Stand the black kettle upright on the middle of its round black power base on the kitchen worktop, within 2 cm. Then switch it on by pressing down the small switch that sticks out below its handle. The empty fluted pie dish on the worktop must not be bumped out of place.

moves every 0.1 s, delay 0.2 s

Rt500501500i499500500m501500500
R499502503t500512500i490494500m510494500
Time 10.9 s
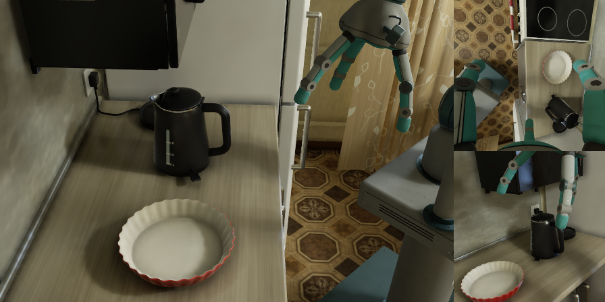C534 R556613454474595481417487554184t500394679i591553679m409553679e659567531

R497504508501499501500
R493510516502498503500t500510499i491495499m509495499
R488516525503498505500t500507499i491495499m509495499
R484522534505497507500t500506500i490494500m510494500
R481525541506496508500t500506500i490494500m510494500
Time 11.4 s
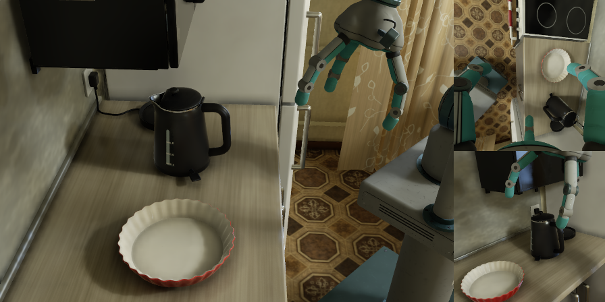C534 R553617461470594483416483551162t500409679i578545679m422545679e662568533

R480528544507496508500t500506500i495497500m505497500
R480529545508496508500t500507500i496498500m504498500
R480528545508496508500t500508500i497498500m503498500
R479528545508496508500t500501501i493496501m507496501
R479529545508496509500t500513501i477487499m523487499
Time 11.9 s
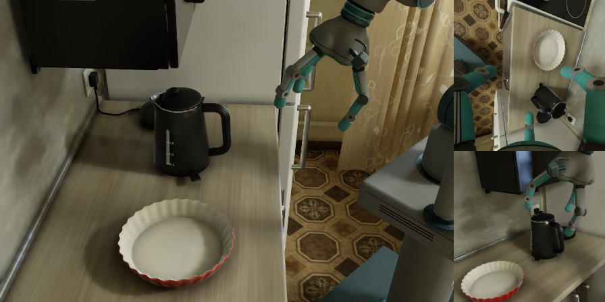C534 R541633486458590491416465541139t500420679i568539679m432539679e670571533

R479529545508496509500t500502500i499500500m500500499
R479528545508496508500t500512499i491495499m509495499
R479529545509497508500t500496499i512507500m488507500
R480529545509497508500
R480529545509497508500i509505500m491505500
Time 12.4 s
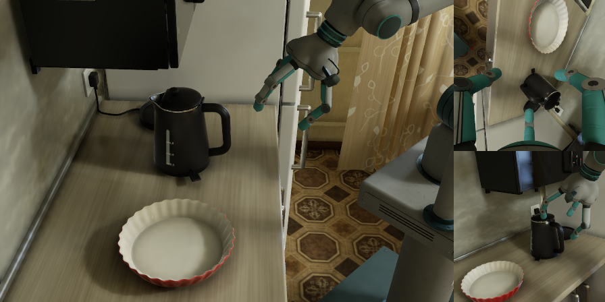C534 R529648511446584500419448528116t500429679i557533679m442533679e672572527

R480527543508497507500
R482524538508497506500
R485521532507498506500
R488517526506499505500
R491511519504499503500
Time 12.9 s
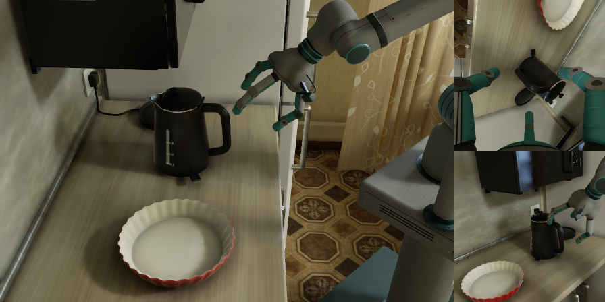C534 R519662531437578507424437516133t500423679i566538679m434538679e665571522

R495507512503499502500
R497502507
hold
hold
R499501500t500504500i499499500m501499500
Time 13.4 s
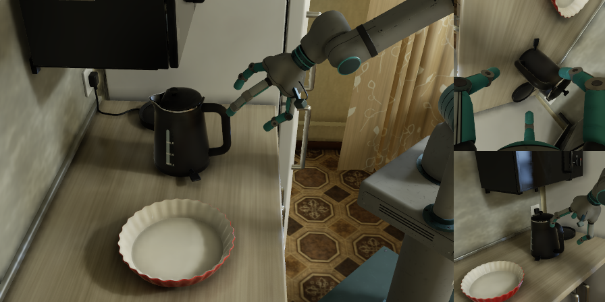C534 R515666539434575509426433511133t500423679i566538679m434538679e660571520

R496503501t500515500i490494500m511494500
R491506502t500514500
R485511503t500508500i490494500m511494500
R479515505t500503500i496498500m504497500
R477516505i497498500m503498500
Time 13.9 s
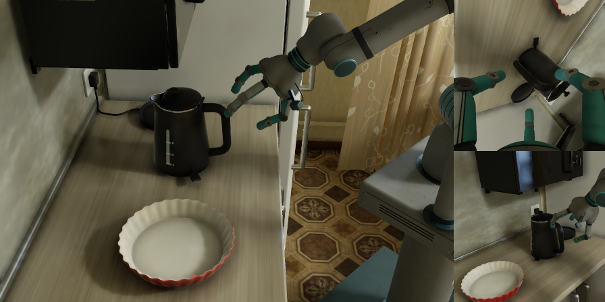C534 R511669540434575510426433511109t500437679i557533679m444533679e655571520

R478515504t500510499i488493498m512493498
R482512504t500504499i495497499m506497499
R486508503t500498500i501501500m498501500
R490505502
R494503502m495503501
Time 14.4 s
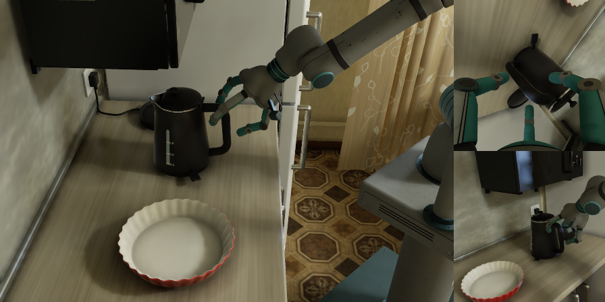C534 R500677542434575510426434511095t500442678i549529678m451528678e640572519

R497501501
hold
hold
Rt500505500i496497500m504498500
hold
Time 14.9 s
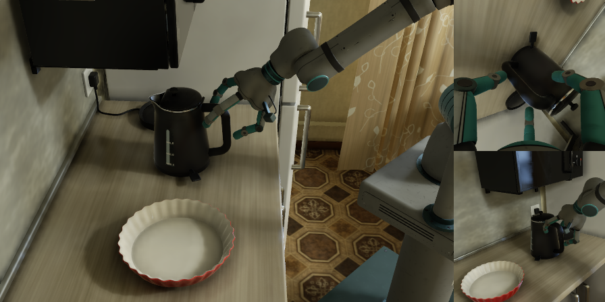C534 R499677542434574510426433511104t500438679i553531679m446531679e638572519

Rt500505500i496497500m504497500
Rt500505500i496498500m504497500
Rt500505500i496498500m504497500
Rt500505500i496498500m505498500
Rt500505500i496498500m505498500
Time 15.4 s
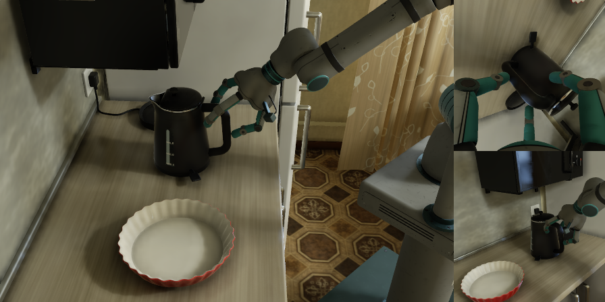C534 R499677542434574510426433511090t500446679i548527679m452527679e638572520

Rt500499500i496498500m505498500
Rt500499500i496498500m504497500
Ri496498500m504497500
Ri496497500m504497500
Ri496497500m505498500
